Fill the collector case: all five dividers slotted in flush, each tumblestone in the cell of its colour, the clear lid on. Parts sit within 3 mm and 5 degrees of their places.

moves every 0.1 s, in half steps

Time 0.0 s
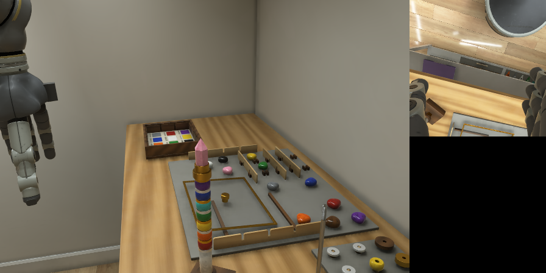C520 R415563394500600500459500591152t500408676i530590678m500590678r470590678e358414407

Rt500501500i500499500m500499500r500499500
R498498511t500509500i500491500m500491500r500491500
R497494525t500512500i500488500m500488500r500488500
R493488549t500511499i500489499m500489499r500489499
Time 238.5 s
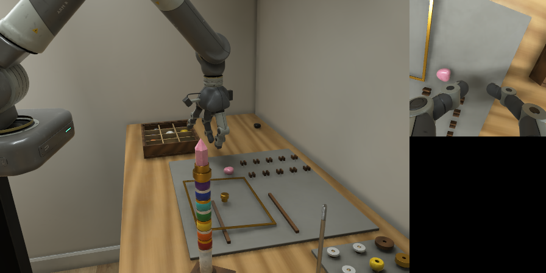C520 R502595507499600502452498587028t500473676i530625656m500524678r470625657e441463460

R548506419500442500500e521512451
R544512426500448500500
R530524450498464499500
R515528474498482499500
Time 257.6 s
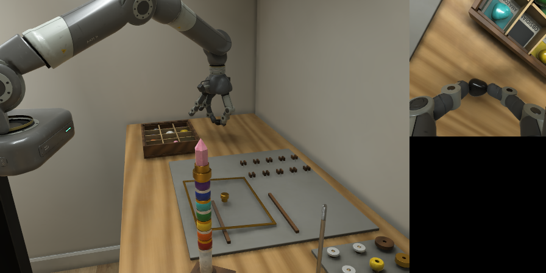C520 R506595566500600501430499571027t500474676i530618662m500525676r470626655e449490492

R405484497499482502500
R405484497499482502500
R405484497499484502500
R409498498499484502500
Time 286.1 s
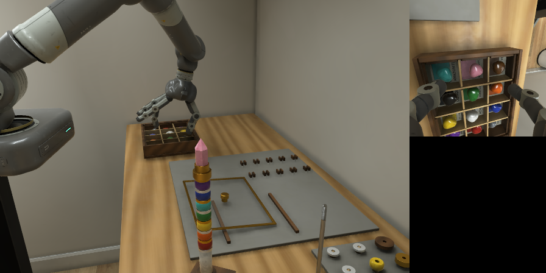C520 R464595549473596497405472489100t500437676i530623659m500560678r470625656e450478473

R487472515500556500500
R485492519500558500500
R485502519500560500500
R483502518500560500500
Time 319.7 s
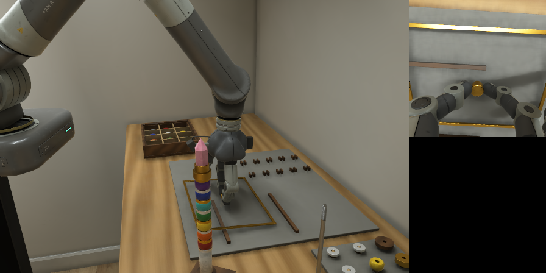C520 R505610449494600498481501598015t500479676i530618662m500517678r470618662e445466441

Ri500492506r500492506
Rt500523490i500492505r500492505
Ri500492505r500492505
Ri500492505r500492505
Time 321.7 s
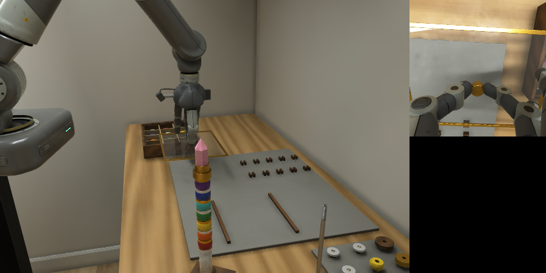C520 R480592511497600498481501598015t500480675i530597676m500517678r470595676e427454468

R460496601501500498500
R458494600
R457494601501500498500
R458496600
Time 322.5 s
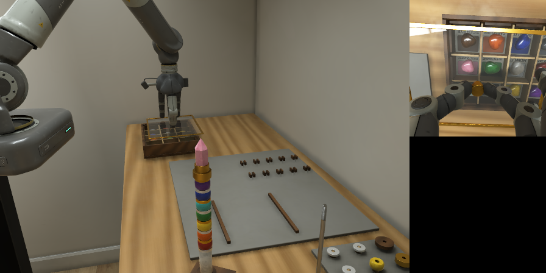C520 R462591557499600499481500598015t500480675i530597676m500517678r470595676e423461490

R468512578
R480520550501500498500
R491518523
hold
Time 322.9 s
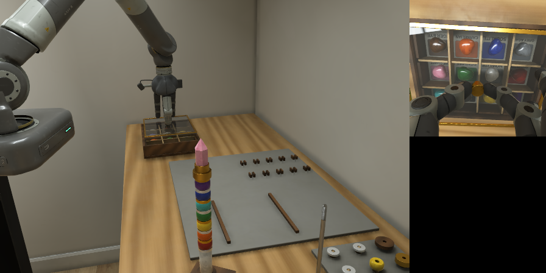C520 R457595569500600499480501598015t500480675i530597676m500517678r470595676e423467499

R500498500
hold
hold
hold
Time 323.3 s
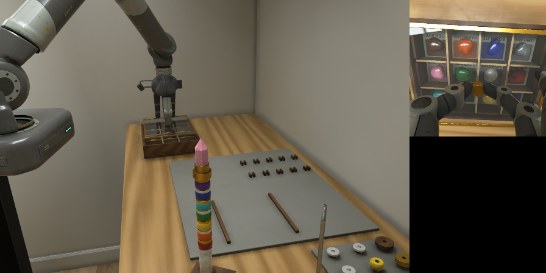C520 R457596569500600499480501598015t500480675i530597676m500517678r470595676e423467499

R501510498503500499500
R501522498504500501500
R501524498
R498518499
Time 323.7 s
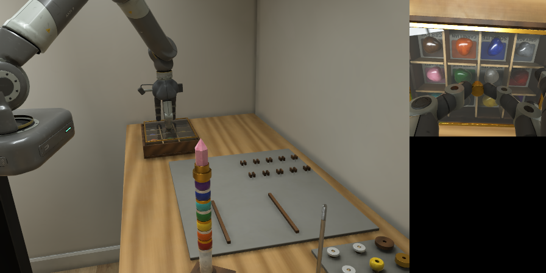C520 R457600569500600501480499598015t500480675i530597676m500517678r470595676e424468499

R497514501
R498510499
R501506498
hold
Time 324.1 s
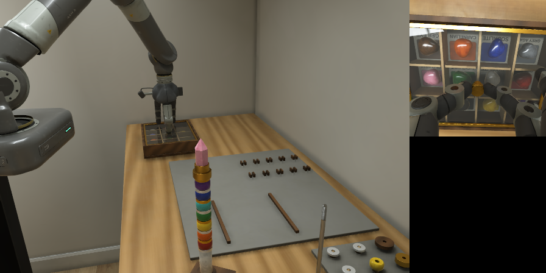C520 R457602569500600501480499598015t500480675i530597676m500517678r470595676e425469500

hold
Rt500488499i500499500m500506499
Rt500489498
hold
R500500500t500489500m500508500
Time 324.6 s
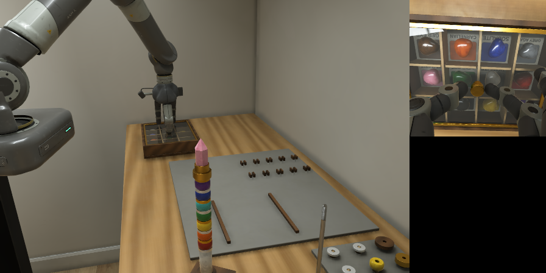C520 R457603569500600501480499598028t500471674i530596676m500522677r470595676e425470500

Rt500495502m500509501
Rt500498502m500507501
R498500499
Rt500502501
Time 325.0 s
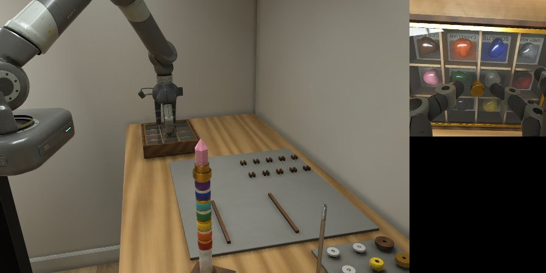C520 R457603569500600501480499598041t500466676i530596676m500530678r470595676e425470500

Rt500503501
Rt500503501
Rt500503500
hold
R500500500t500496499i500522487m500503500r500523486
R500484500t500485499m500512500
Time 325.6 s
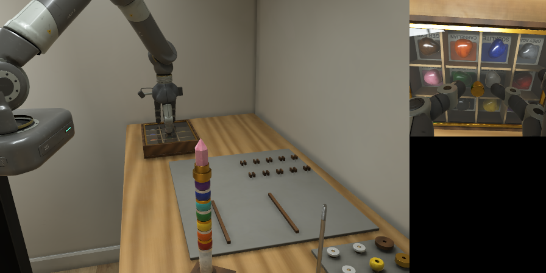C520 R457602569500600501480499598042t500467676i530607670m500532678r470606670e425469500

R500464500t500484499i500518489m500512500r500519488
R498442499t500490500i500512490r500512491
R495430494i500508493r500509493
R486422481i500505496
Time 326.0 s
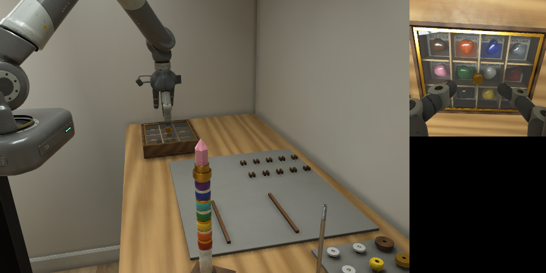C520 R456589568500600502480498598065t500455676i530620661m500543678r470623658e422464495

R479416471i500503497
R475418466i500504496
R474426467i500502498
R479452474i500502498
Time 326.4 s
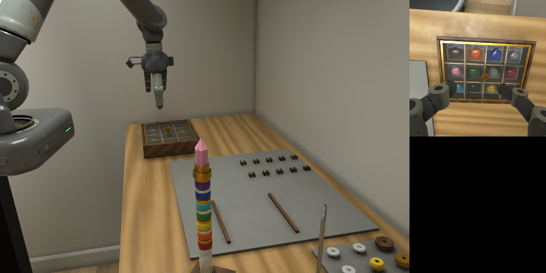C520 R451573562500600502480498598065t500454676i530624657m500543678r470625657e413452485

R488478482
R494494491
hold
hold
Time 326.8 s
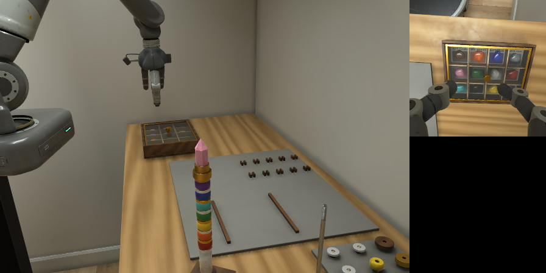C520 R449570559500600501480499598065t500454676i530625657m500543678r470625657e411450482

hold
hold
hold
hold
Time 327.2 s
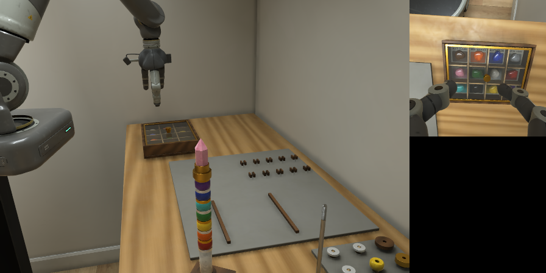C520 R449570559500600501480499598065t500454676i530625657m500543678r470625657e411450482

hold
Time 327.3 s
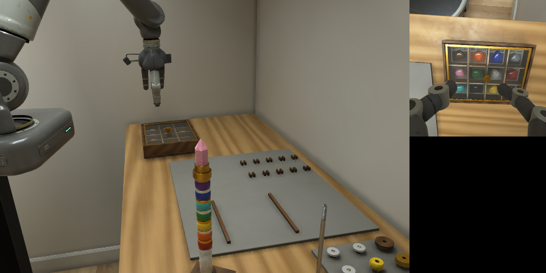C520 R449570559500600501480499598065t500454676i530625657m500543678r470625657e411450482

hold
hold
hold
hold
R500500500
done
